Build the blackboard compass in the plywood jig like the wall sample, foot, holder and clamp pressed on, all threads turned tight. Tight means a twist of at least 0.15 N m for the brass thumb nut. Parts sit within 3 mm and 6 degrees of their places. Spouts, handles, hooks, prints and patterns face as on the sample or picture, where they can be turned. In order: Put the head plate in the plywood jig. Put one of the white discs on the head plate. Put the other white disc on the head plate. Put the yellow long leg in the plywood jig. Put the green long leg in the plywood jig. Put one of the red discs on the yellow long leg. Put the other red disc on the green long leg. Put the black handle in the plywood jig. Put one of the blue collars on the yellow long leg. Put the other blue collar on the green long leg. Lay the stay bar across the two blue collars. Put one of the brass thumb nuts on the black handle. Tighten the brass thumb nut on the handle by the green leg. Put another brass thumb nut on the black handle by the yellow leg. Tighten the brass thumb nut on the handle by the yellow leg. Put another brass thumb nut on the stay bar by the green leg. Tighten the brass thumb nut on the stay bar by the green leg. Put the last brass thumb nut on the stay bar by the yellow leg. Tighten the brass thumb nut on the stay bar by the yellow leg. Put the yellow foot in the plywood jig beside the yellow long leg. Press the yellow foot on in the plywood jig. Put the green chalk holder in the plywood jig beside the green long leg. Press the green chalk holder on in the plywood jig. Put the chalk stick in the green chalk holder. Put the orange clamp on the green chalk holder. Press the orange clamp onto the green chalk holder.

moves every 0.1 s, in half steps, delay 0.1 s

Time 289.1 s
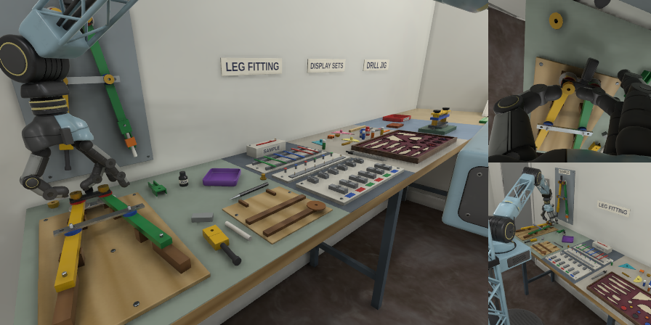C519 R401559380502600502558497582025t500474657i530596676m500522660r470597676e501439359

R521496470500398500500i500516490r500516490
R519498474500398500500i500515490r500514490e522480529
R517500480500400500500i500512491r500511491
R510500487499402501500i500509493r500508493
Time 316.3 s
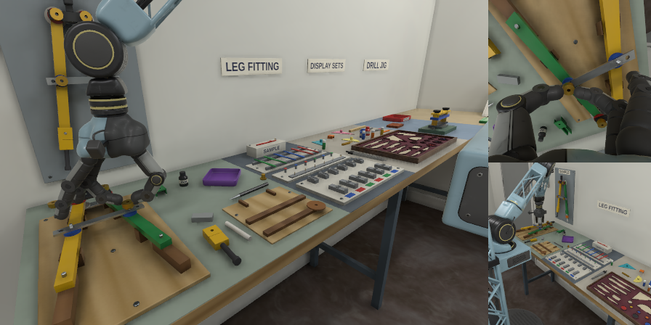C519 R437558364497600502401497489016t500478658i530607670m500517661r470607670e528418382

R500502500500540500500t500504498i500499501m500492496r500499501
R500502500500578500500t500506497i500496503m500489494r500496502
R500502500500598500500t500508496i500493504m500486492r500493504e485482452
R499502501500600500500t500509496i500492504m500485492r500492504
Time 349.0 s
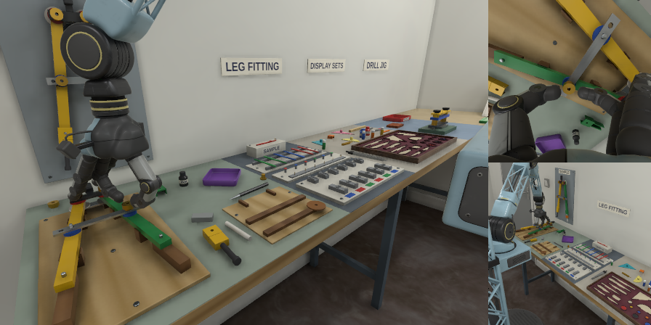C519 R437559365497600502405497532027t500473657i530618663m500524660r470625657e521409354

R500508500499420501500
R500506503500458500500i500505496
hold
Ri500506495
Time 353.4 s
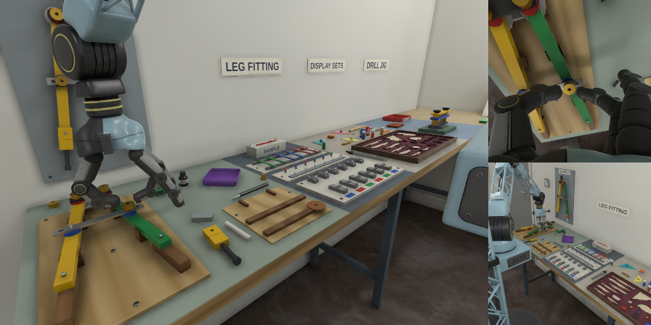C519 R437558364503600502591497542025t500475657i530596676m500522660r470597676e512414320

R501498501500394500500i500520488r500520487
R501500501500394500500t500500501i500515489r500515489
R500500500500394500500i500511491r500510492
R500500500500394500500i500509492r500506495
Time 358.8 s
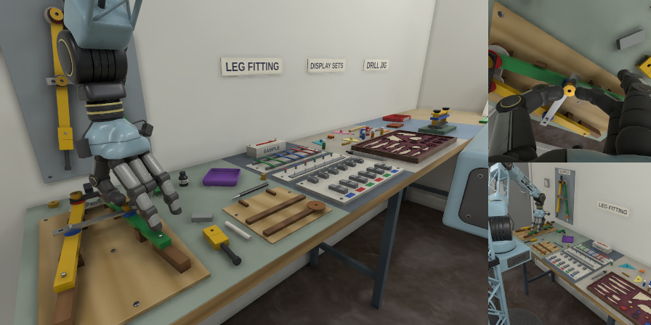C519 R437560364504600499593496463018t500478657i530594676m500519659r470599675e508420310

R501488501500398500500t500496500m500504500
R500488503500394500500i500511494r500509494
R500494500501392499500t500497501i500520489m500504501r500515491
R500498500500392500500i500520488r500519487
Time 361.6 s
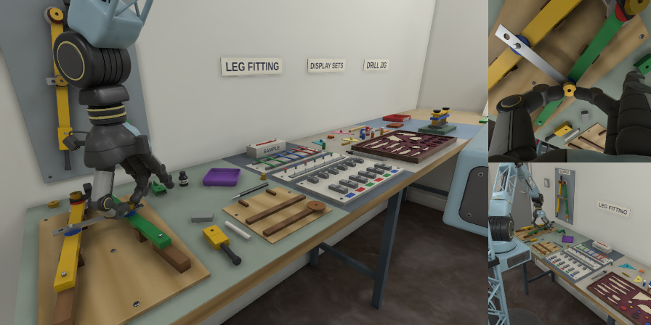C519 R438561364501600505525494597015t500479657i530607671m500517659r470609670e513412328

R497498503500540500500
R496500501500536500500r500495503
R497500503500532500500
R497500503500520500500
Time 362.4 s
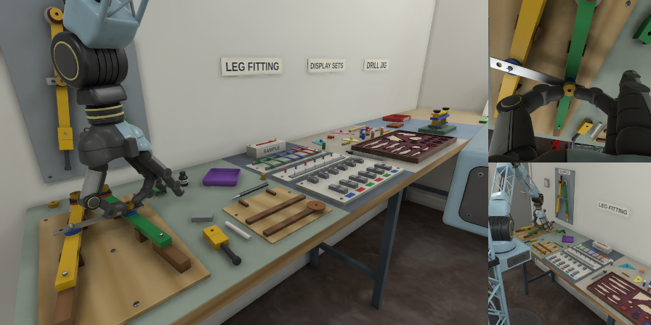C519 R438561364503600505557495582015t500479657i530603674m500517659r470602674e512413323

R496500501500528500500
R496500501500536500500
R496498501500534500500
R497500503500524500500
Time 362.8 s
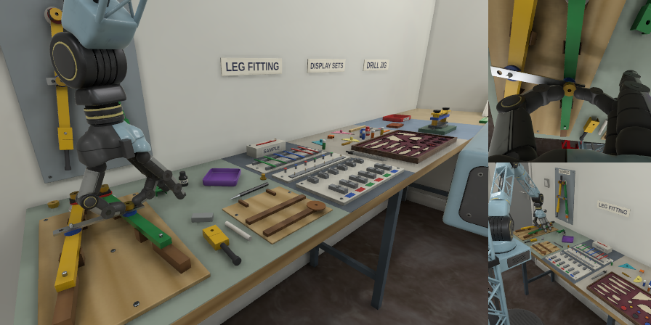C519 R438561364504600504568494573015t500479657i530603674m500517659r470600674e511414321

R497500503
hold
hold
R496500504500514500500
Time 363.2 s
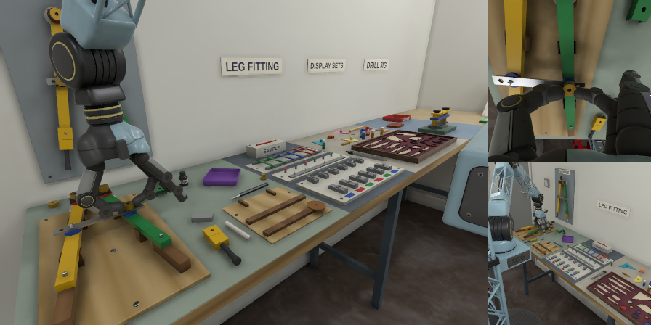C519 R438561364504600504575494566015t500479657i530603674m500517659r470600674e511415320

R496500504500528500500
R497500503500536500500
R499500501500534500500
R499500501500524500500
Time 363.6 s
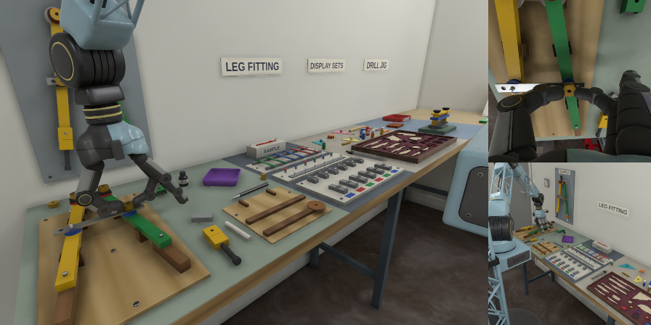C519 R438561364505600503586494551015t500479656i530603674m500517659r470600674e510416318

hold
hold
R499500501500514500500
R499500501500528500500
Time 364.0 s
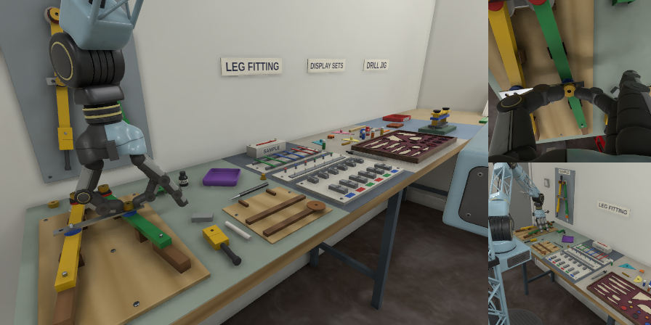C519 R438561364505600503589494546015t500479656i530603674m500517659r470600674e510416317

R499500501500536500500
R499500501500534500500
R500500500500524500500
hold
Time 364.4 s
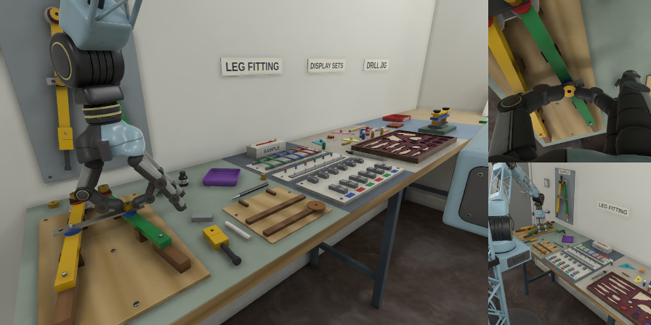C519 R437561364505600502596495527015t500480656i530603674m500518660r470600674e509418315

hold
hold
R500500503499514499500t500518490m500470479r500498500
R500500503499526499500
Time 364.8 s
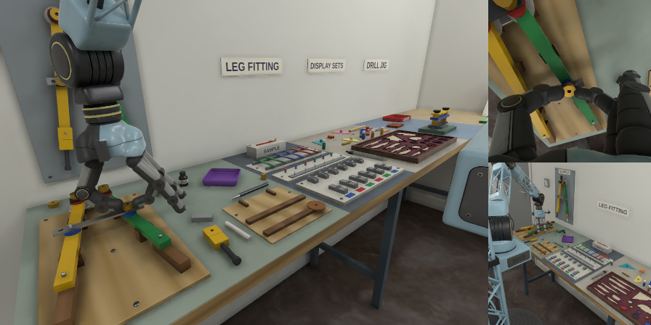C519 R437561364505600502597495523015t500479656i530603674m500518660r470600675e509418314

R500502503500532500500r500498501
R501500501500530500500r500497501
R501500501500520500500
hold
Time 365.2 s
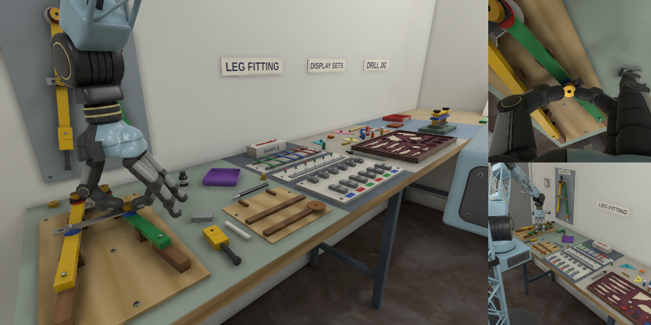C519 R437561364505600501600495506015t500479656i530603674m500518660r470597675e508419313

hold
R500502503500516500500
R500502503500530500500
R500500503500538500500
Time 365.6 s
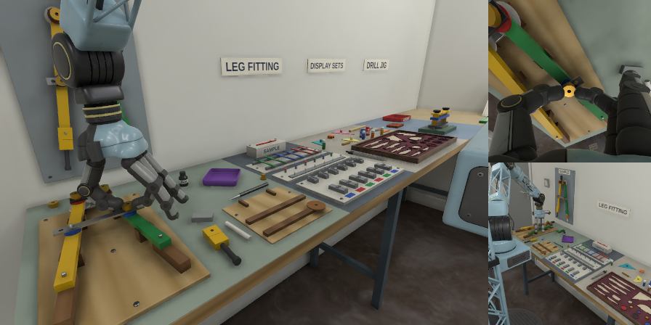C519 R437561364505600500600495500015t500479656i530603674m500518660r470595676e508419313

R500500506499536499500
R502500507499522499500
R503500508500510500500
hold
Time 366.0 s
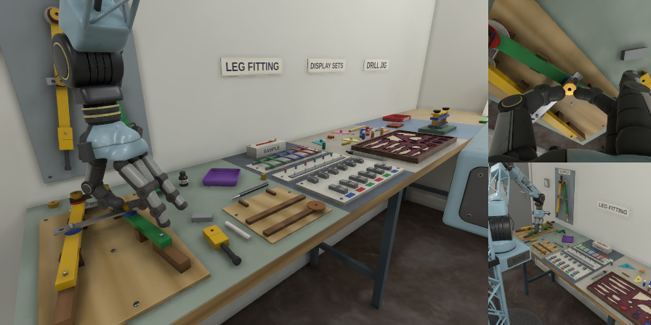C519 R437561363505600499598495479013t500481656i530603674m500516659r470595676e507421310

hold
Rt500513494i500504497m500477486
Rt500504498i500502499m500491496
R503500508t500499500i500501500m500499500
Rm500499500
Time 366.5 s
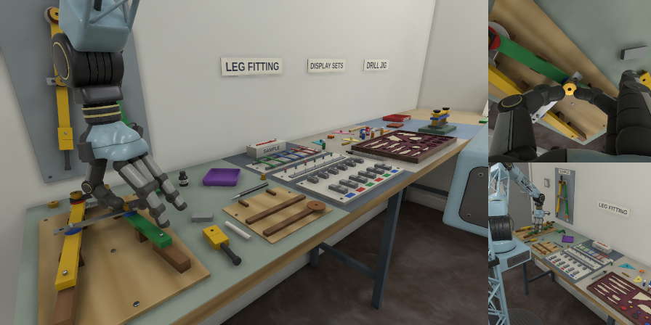C519 R437561363505600499597495478014t500480656i530602674m500517659r470595676e507421310

Rm500500499
Rt500500499i500499500m500500499
Rt500497500i500504498m500503500r500505498
Rt500493501i500510493m500506500r500513493
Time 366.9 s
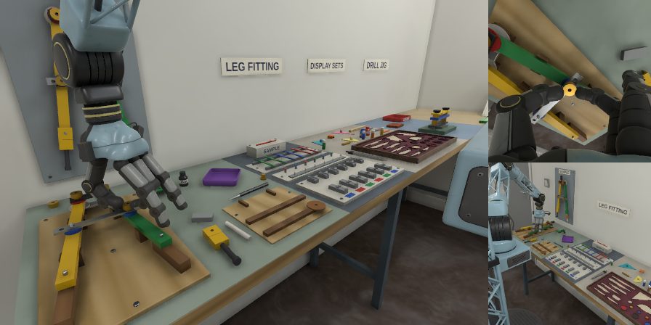C519 R437561363505600499597495477019t500478656i530602674m500520660r470595676e507421310

Rt500493501i500515490m500506500r500520489
Rt500495501i500513491r500519488
Rt500499501i500512491m500501500r500514490
Rt500501501r500509492
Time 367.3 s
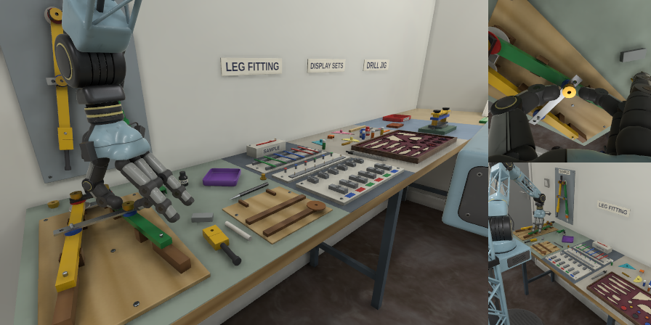C519 R437561364505600499597495477031t500471657i530618663m500526660r470616664e507421311

Ri500505495r500506495
Ri500503497r500504497
hold
Rr500501499
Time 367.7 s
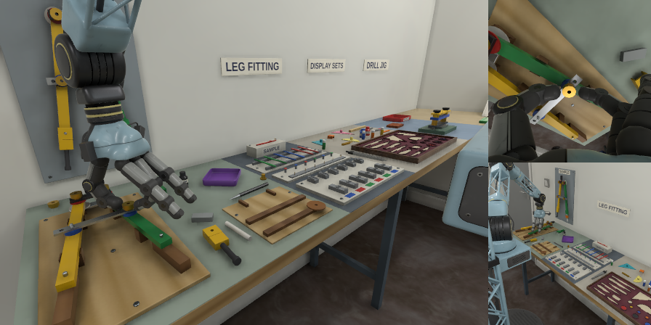C519 R437561364505600499597495477030t500472658i530623658m500525660r470625657e507421311

Ri500501499
R500498500
R500496500r500503497
R500494500
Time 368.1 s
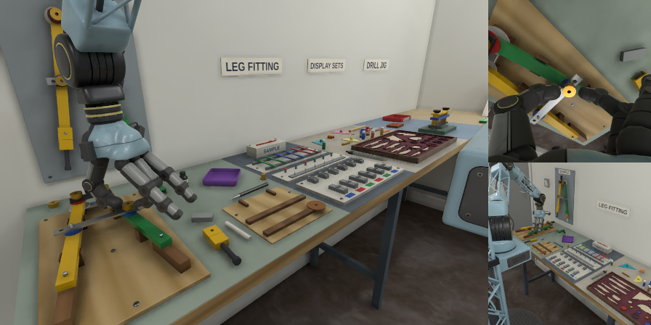C519 R437561364505600499597495477030t500473658i530624657m500525660r470622659e507421311

R501488501
R500480500
R494464503499506501500
R485452507497516500500
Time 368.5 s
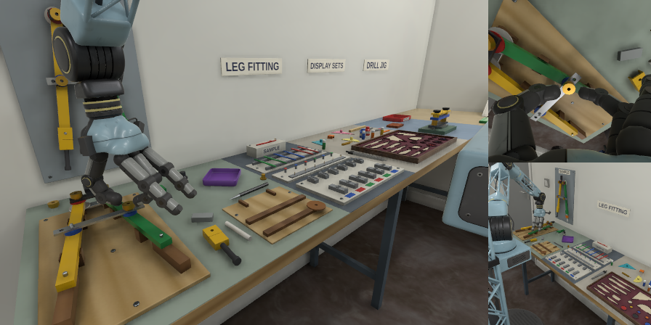C519 R437558364505600499597495477030t500473658i530624657m500525660r470622659e508419310

R462462519494536503500
R447480526492554506500
R449496526492550506500
R465498519493536504500e479530505
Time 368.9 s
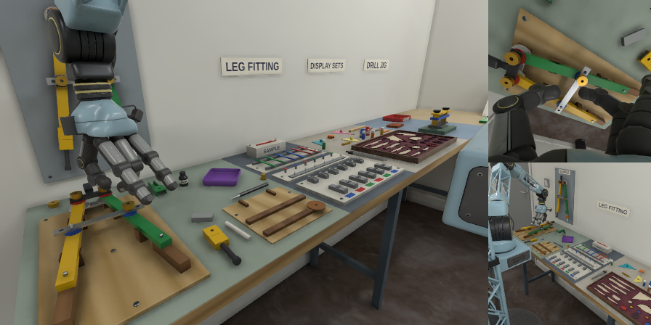C519 R428551368501600493585496448030t500473658i530625657m500525660r470622659e506422314

R475500514496528504500e477538481
R475502512497526503500e474554455
R476504513497526503500e467576437
R478502512497524503500e461596426
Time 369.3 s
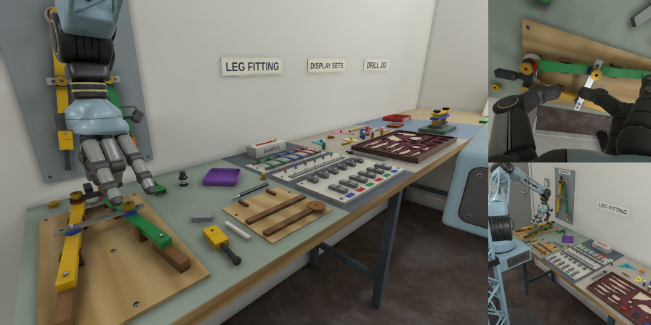C519 R423552371498600491573495432030t500473658i530625657m500525660r470622659e501433306

R483502512499520504500e464598431
R486502509499514504500e471598438
R489502509499512504500e475600448
R492502509500510503500e475610454
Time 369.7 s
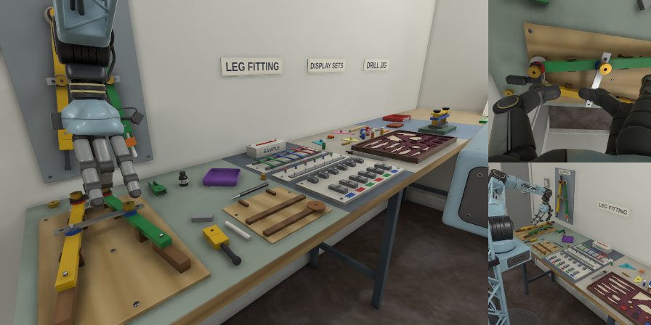C519 R420552373495599490565496424030t500473658i530625657m500525660r470622659e496448296

R493502507500508503500e478618459
R493500499e484602471
Re493560485
hold
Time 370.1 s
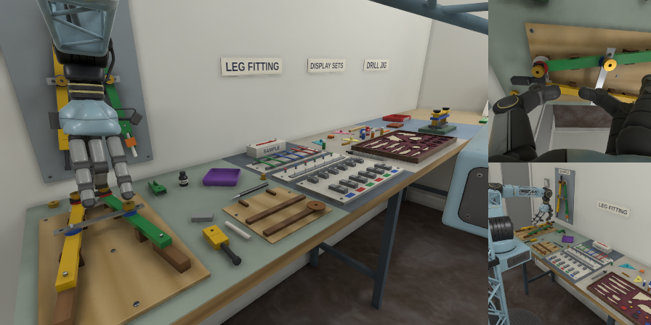C519 R418551373493599491562497421030t500473658i530625657m500525660r470622659e491470288

R501498501
hold
hold
hold
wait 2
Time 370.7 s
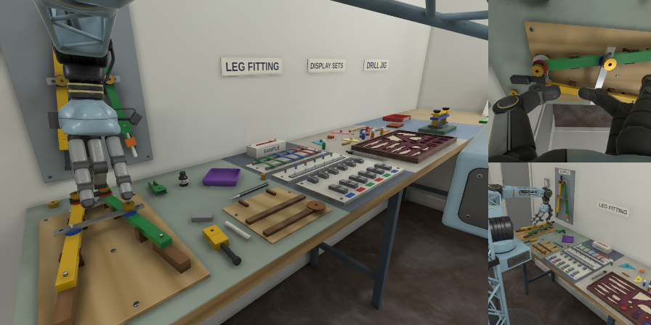C519 R418551373493599490562497421030t500473658i530625657m500525660r470622659e491472287

R500500500500494500500
R500500500501484499500
R499498499501470499500
R497498497501456499500e499506504
R496498496504438499500
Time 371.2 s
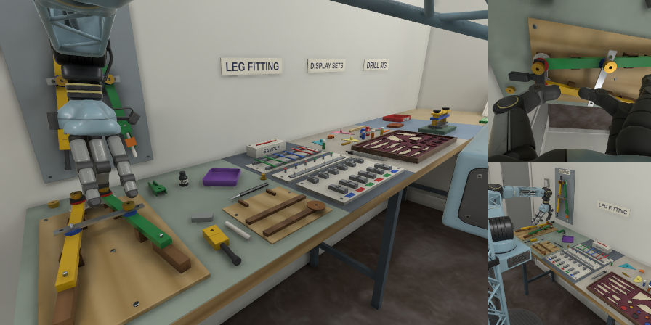C519 R417551373494599490570497429030t500473658i530625657m500525660r470622659e491472288

R494498494506424500500
R493498493506414500500e499498504
R494496494506410500500e499502501
R493498493506408500500e501502496
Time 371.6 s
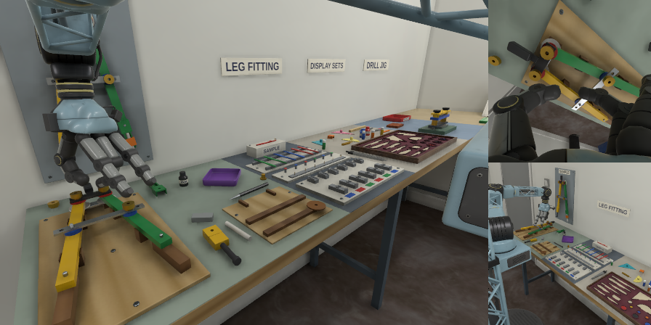C519 R417551372500600492596498472030t500473658i530625657m500525660r470622659e491472289

R493496493506408503500e503490494
R493498493504410504500e507464498
R493498493504410504500e513434504
R494496494504412504500e511438508
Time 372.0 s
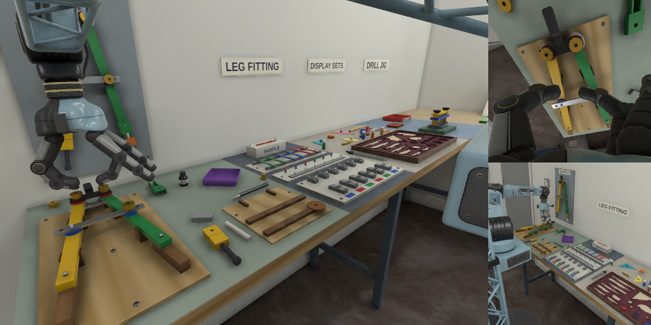C519 R415551370502600496593499537030t500473658i530625657m500525660r470622659e491469288

R493496496503412503500e507462507
R491498497501410501500e502480510
R487498499500408500500e500484514
R487496502499408499500e497490520
